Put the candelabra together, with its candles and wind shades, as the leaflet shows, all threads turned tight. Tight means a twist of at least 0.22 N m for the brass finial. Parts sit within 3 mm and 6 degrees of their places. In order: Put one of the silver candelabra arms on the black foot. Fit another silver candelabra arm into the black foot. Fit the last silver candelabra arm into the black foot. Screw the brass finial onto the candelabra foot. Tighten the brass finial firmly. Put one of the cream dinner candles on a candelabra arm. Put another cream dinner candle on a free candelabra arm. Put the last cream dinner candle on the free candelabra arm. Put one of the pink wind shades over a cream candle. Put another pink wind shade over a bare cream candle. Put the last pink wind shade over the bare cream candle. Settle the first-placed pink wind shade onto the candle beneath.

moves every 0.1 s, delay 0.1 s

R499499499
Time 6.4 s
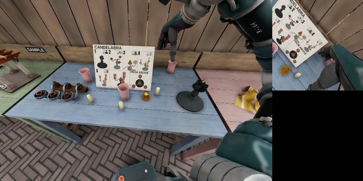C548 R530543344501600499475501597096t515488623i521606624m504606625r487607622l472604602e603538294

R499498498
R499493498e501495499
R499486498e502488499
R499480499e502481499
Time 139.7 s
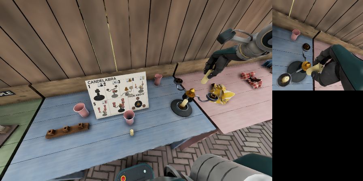C548 R587565334498600499519501598015t515532624i521562625m504562625r487557622l473559610e623561251

R560527516500508500500
R558531516501507500500
R555535515501507499500e500506484
R549542513501506499500e500506487
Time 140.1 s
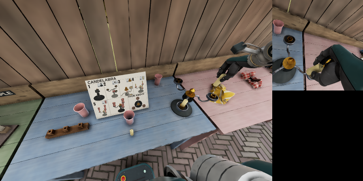C548 R609576340498600499528501596015t515532624i521562625m504562625r487557622l473559610e623563244

R542547512501506500500e500503489
R530548509e499504493
R516543506501502499500
R505532503501501499500
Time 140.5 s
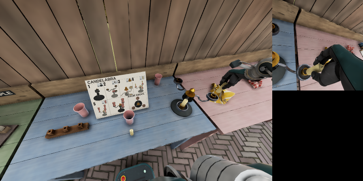C548 R626598344498600500535501594015t515532624i521562625m504562625r487557622l473559610e622566239

R501521501
R499508500
R498502500
hold
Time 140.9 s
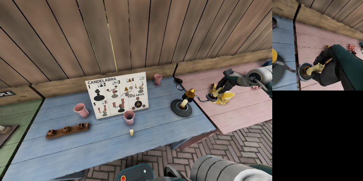C548 R627603345499600500535500594015t515532624i521562625m504562625r487557622l473559610e623565238

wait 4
R499498500
hold
hold
hold
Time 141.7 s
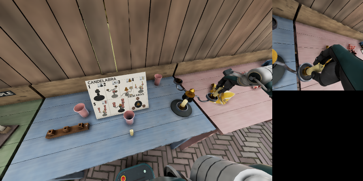C548 R627603345499600500535500594015t515532624i521562625m504562625r487557622l473559610e623565239

R498500500
R498501502
R499503502501500500500
R499504501
R499505499
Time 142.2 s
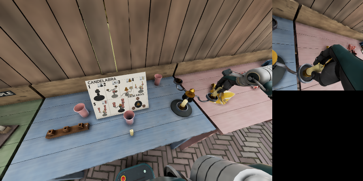C548 R627604346499600501535500594015t515532624i521562625m504562625r487557622l473559610e623565239

R499505499
R499505499
R499505499
R499505498
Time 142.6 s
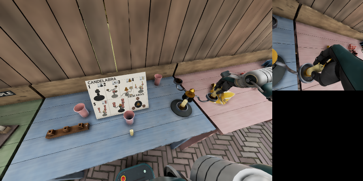C548 R627607346499600501535500594015t515532624i521562625m504562625r487557622l473559610e623565239

R498505498
R498505498
R498505499
R498504499
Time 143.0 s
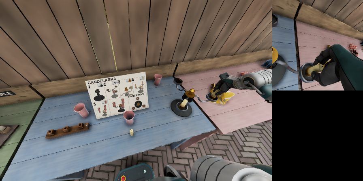C548 R626609345499600501535500594015t515532624i521562625m504562625r487557622l473559610e623565238

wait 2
Rt501511497i499492498m501496499
R499499499t501505499i499496499m500498499
R499498499t500499500i501500500m499500500
R499498499i500501500m500501500r500501500l500501500
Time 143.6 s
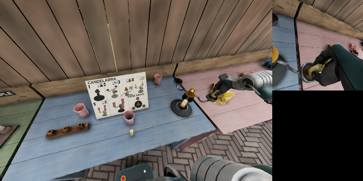C548 R626610345499600501535500594015t515532624i521562626m504562625r487557622l473559610e623565238

R499497499t500499500i500502500m500502500r500502500l500502500
R499492499t500499500i500502500m500503500r500503500l500503500
R498485499t500497500i500503500m500504500r500504500l500504500e500503502
R494473498500501500500t500493500i500507500m500507500r500510500l500508500e500503504
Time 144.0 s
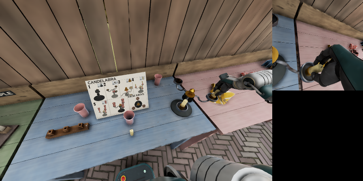C548 R626607345499600501535500594020t515530624i521564626m504565625r487559622l473561610e623565238

R488463496500502500500t500493500m500505500r500511500l501509500e500502506
R473457491500504500500r500509500l500509500
R457456486499507500500l500506499
R446460483499509500500
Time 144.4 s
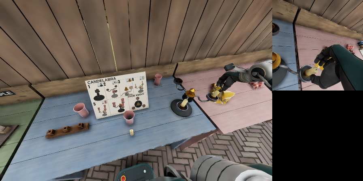C548 R621594344498600501538499592032t515523624i521571626m504571625r487570622l473570610e623565239

R441467481499509500500e500496517
R438473480499510500500
R437475480499510500500
R435479480499510500500
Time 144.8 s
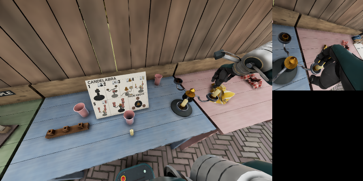C547 R599579336499600501550499586033t515522624i521571626m504571625r487572622l473573609e623562245

R438483481499510500500
R457489486499507501500
R478495492499503501500
R490499495499502501500
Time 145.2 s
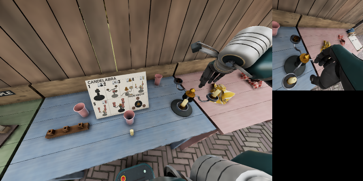C548 R576572329500600501561499579033t515522624i521571626m504571625r487572622l473574609e622556260

R492499496
R491498497500501500500
R491498497
R491498497500501500500
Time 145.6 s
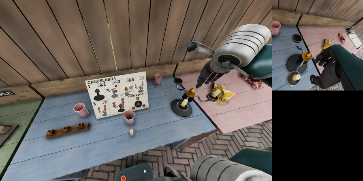C548 R572572327499600501563500578033t515522624i521571626m504571625r487572622l473574609e620554264

R491499496
R490499496500501500500
R491499497500501500500
R490498497
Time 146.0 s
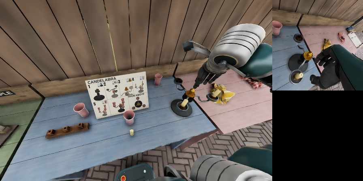C548 R569572326499600501564500577033t515522624i521571626m504571625r487572622l473574609e620553267

R489498497e498496506
R489498497500501501500e498496505
R492498496500502501500e498496504
R494498495500502500500
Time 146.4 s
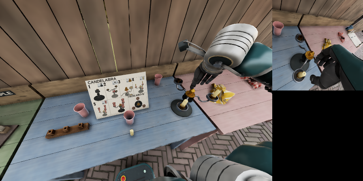C548 R565571326499600501565500576033t515522624i521571626m504571625r487572622l473574609e619552270

R493498495
R492498496500501499500
R481497493499504499500e495462501
R459495486499508500500e482439516
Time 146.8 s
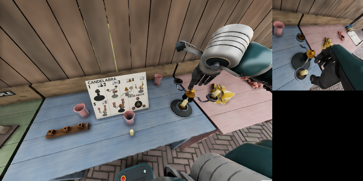C548 R562571325499600501566500575033t515522624i521571626m504571625r487572622l473574609e617547273

R438494477499512500500e463415530
R429496474500513499500e446410534
R430504476499511500500e436429535
R434508478499511501500e429444534
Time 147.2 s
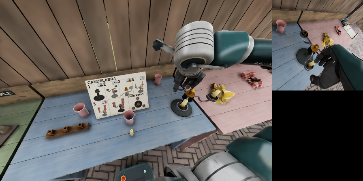C548 R542570318500600501575499566033t515522624i521571626m504571625r487572622l473574609e603519283

R436514478499511501500e423458533
R436522478499510501500e418470531
R438530479499509501500e418484530
R443538480499509501500e420498529
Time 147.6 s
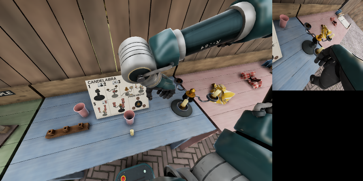C548 R517575309501600501585499553033t515522624i521571626m504571625r487572622l473574609e571498296

R451547482498508501500e426511528
R461555486498506501500e436528531
R472562490499504501500e447541533
R482567493e462556536
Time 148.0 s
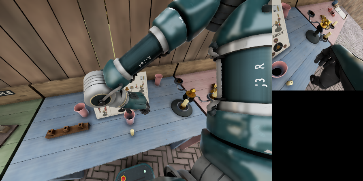C548 R496597302501600500591499542033t515522624i521571626m504571625r487572622l473574609e535506311

R490568495500501501500e476569536
R496569497e488578533
R499565498e495576525
R500556498e499564516
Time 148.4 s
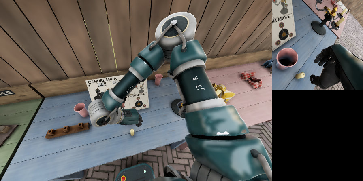C548 R493625301500600500591500541033t515522624i521571626m504571625r487572622l473574609e527536323

R500543498e497544507
R500528498e499528503
R499515499e503519502
R500506499e504512501
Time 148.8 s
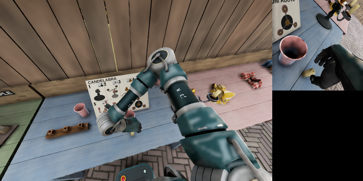C548 R493641300500600500591500541033t515522624i521571626m504571625r487572622l473574609e526549325

hold
R499499499
hold
R500501498
